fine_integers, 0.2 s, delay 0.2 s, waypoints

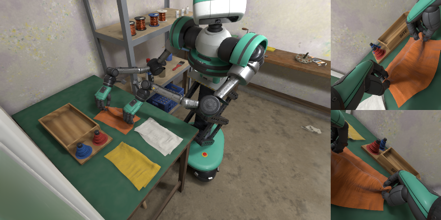R 599 -307 813, 10 3 -99, 95 31 10, 0, tips 15 42 122, 21 57 125, 4 58 124, -13 55 122, -27 56 109. L 545 -122 817, 12 0 -99, -99 4 -12, 0, tips 16 -44 122, 21 -58 125, 4 -58 124, -13 -55 122, -27 -57 109. Base. Camera 824 493 1488, -48 -55 -68, -74 67 -1
59925,-30668,81342,18055,24863,1258,0,1538,4244,12187,2129,5694,12468,401,5788,12364,-1254,5454,12152,-2732,5624,10942,54452,-12239,81662,-21197,21952,-1221,0,1606,-4356,12176,2097,-5848,12451,359,-5789,12393,-1258,-5490,12180,-2723,-5692,10948,0,0,0

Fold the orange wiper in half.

60225,-30921,82623,18159,24551,1572,0,1654,5100,11884,2064,4903,12169,413,5747,12367,-1255,5446,12153,-2717,5692,10943,55208,-11970,83327,-20973,21908,-1506,0,1689,-5192,11854,2050,-5207,12219,375,-5582,12301,-1259,-5569,12182,-2716,-5688,10949,4,20,2
